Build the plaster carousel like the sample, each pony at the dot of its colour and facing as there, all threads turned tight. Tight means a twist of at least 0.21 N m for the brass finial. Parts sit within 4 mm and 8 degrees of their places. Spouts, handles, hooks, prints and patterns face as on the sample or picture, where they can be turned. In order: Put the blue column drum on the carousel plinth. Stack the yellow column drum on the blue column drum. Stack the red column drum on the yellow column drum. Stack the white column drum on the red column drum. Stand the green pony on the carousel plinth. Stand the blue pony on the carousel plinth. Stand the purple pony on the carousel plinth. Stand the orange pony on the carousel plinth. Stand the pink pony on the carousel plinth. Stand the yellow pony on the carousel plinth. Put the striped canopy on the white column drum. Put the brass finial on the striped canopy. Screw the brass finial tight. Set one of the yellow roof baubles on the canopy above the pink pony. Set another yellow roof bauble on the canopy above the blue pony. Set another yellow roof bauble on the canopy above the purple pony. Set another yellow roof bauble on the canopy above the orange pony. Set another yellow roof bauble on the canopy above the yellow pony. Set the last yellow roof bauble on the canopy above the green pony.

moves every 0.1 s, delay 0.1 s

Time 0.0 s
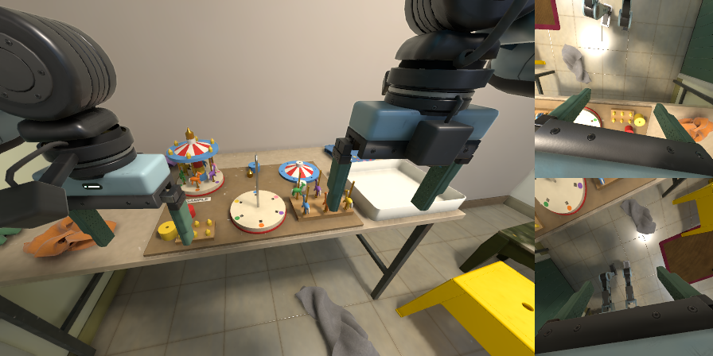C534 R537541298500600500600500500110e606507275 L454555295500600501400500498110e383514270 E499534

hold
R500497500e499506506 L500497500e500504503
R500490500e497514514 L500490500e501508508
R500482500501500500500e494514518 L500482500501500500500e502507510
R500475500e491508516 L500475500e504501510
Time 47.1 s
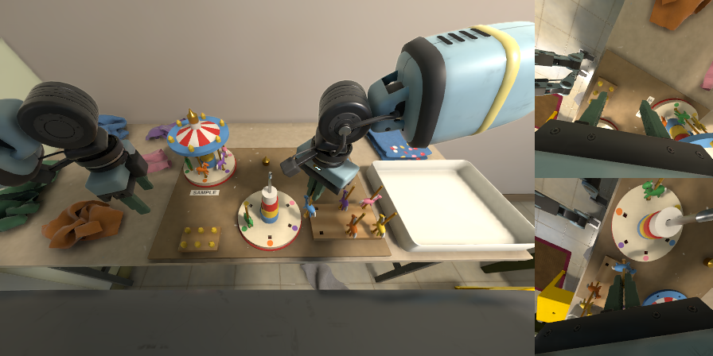C552 R526591314500600499430501571005e595508291 L427589308500600500470500596058e364540265 E500551

R465499528501461501500
R465500528500461501500
R467500527501462501500
R470501524501466501500
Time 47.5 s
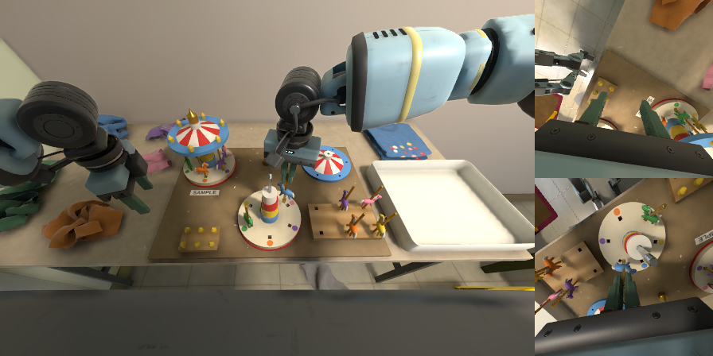C552 R511590326500600499402500520005e582514299 L427589308500600500470500596058e364540265 E500551

R475502520501471500500 L500500500
R484505514501480500500
R491507508500489501500
R497505503500496501500
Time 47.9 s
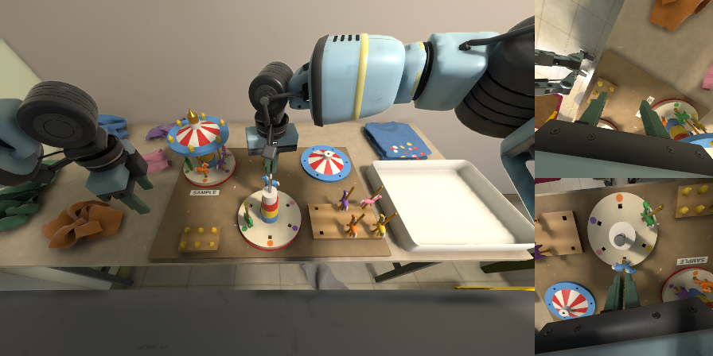C552 R502591333501600500401501485005e570520303 L427589308500600500470500596058e364540265 E500551

hold
hold
R500500500
hold
R500503498500499499500
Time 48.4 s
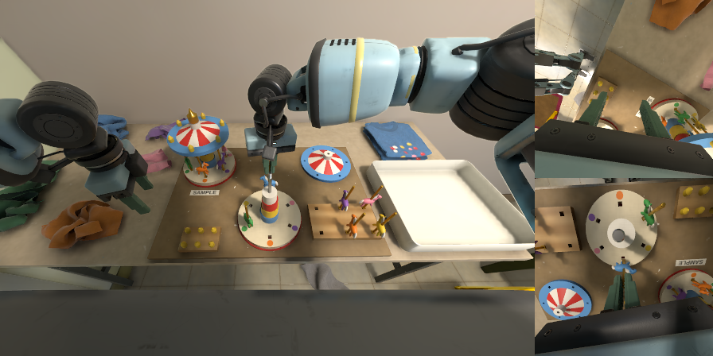C552 R501593334500600500402500482005e570521303 L427589308500600500470500596058e364540265 E500551

R501506496501499498500
R501508497
R500508499
R500509500
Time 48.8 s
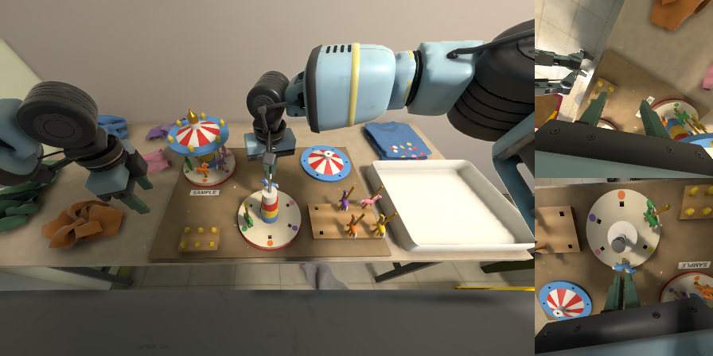C552 R502595333502600501402502481005e569522303 L427589308500600500470500596058e364540265 E500551

R500509500e497502501
R500509500e498500500
R500507500e498503501
R500504500e499503501
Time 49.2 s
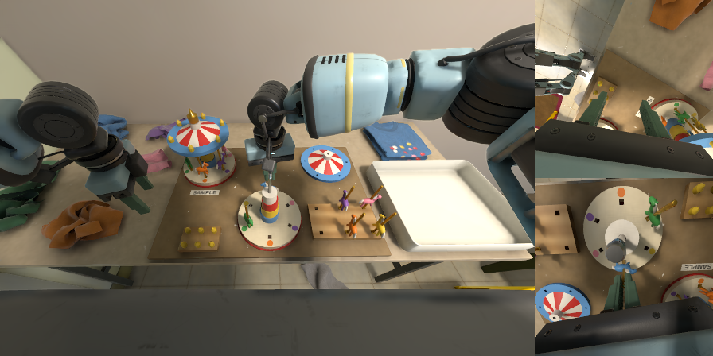C552 R502599333501600501402502481005e568523304 L427589308500600500470500596058e364540265 E500551

hold
R500500500500499500500
hold
hold
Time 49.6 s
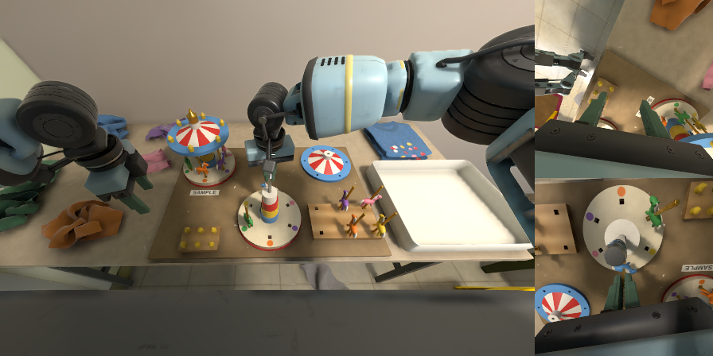C552 R502600333502600501402502480005e568524304 L427589308500600500470500596058e364540265 E500551

R500501500500500500513
hold
hold
hold
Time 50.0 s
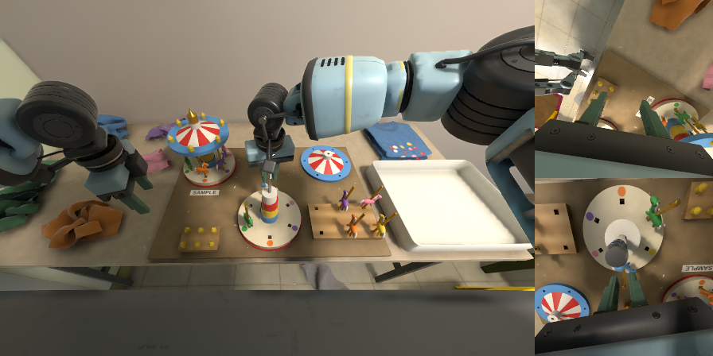C552 R502600333502600501402502480018e568524304 L427589308500600500470500596058e364540265 E500551

hold
hold
hold
R500495500
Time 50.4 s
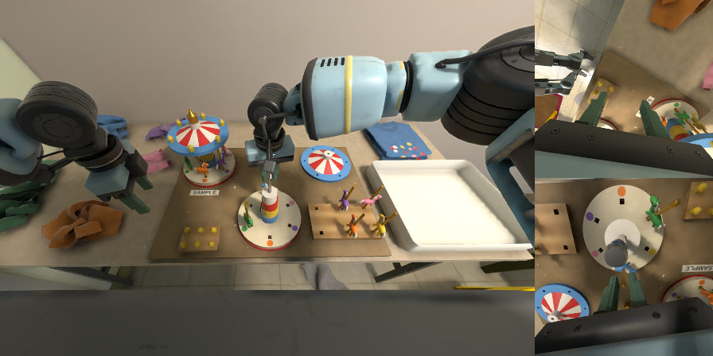C552 R502600333502600501402502480018e568524304 L427589308500600500470500596058e364540265 E500551

R500491500
R500484500
R502480500
R510482499500498500500
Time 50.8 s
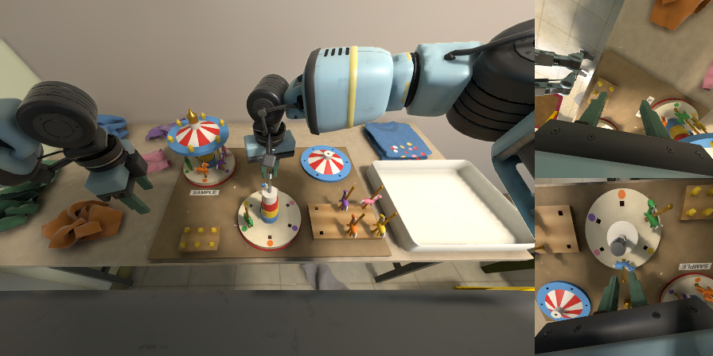C552 R502596333501600501402502480018e569522303 L427589308500600500470500596058e364540265 E500551

R521487497500494500500
R536492494500489500500
R550497492500485500503
R558500491500482500500e554498483
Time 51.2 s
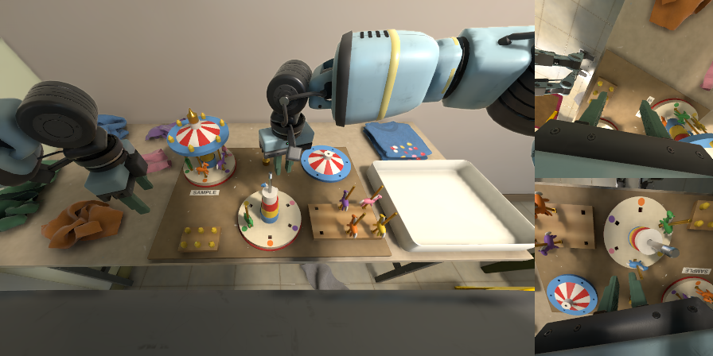C552 R513590331501600501405502469019e578518301 L427589308500600500470500596058e364540265 E500551

R560500490500482501500e556500478
R560499490499482500500e555502474
R560501489499482500500e550505472
R555501491500483500500
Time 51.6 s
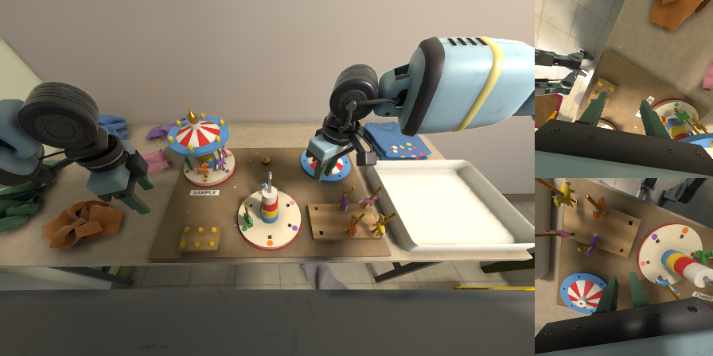C552 R536590327500600501415501447021e602519292 L427589308500600500470500596058e364540265 E500551

R547502492500485500503
R532505494499490499500
R518506497499495499500
R507504499
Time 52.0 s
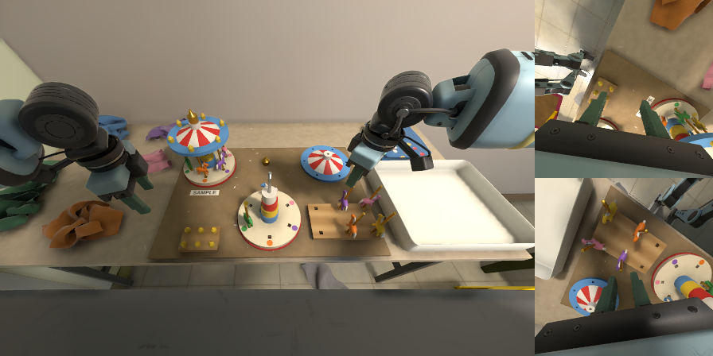C552 R556592323500600500429500430024e618522281 L427589308500600500470500596058e364540265 E500551

R502501500500499500500
hold
hold
hold
hold
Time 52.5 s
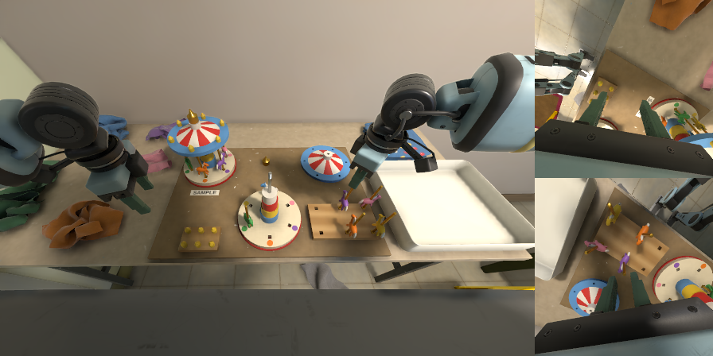C552 R558592323500600500430500429024e619523280 L427589308500600500470500596058e364540265 E500551

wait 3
R500504500
R501509499
R501516498
R501520498
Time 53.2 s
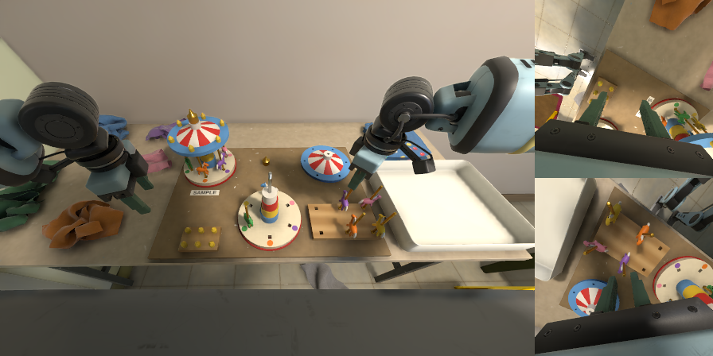C552 R558594323500600500430500429024e619524280 L427589308500600500470500596058e364540265 E500551

R500518498
R500512499500500500476
hold
R500501500
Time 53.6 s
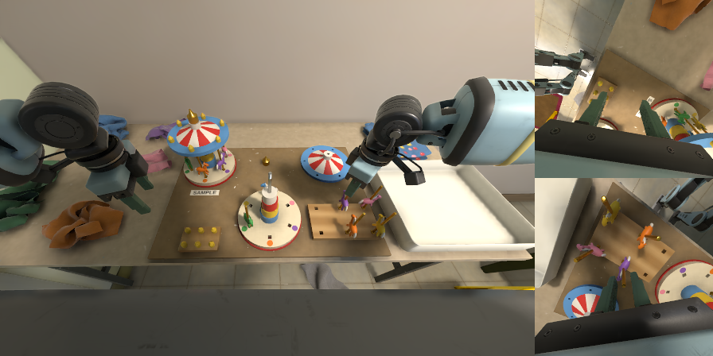C552 R558601322500600500430500429024e619527281 L427589308500600500470500596058e364540265 E500551

hold
R500499500
R500495500e500494499
R500489500
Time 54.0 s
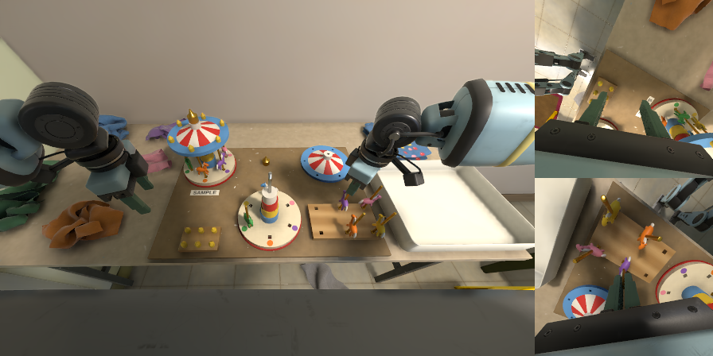C552 R558602322500600500430500429005e619527281 L427589308500600500470500596058e364540265 E500551

R500484500
R499481500500501500500
R491482497500504500500
R480485493500507500500
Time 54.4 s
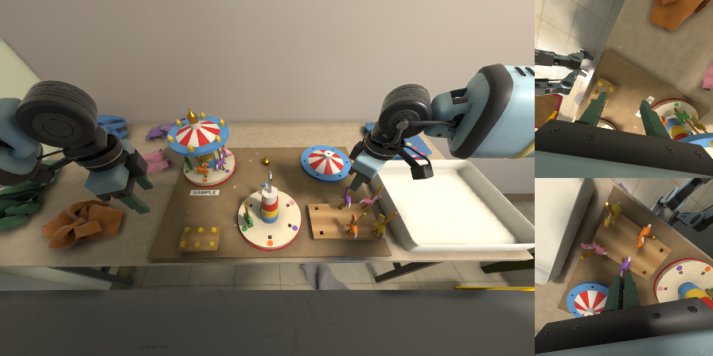C552 R558595322500600500430500429005e619524280 L427589308500600500470500596058e364540265 E500551

R465490488500512500500
R451495483500517500500e471488521
R444498480499520500500e460485525
R443499480499521500500
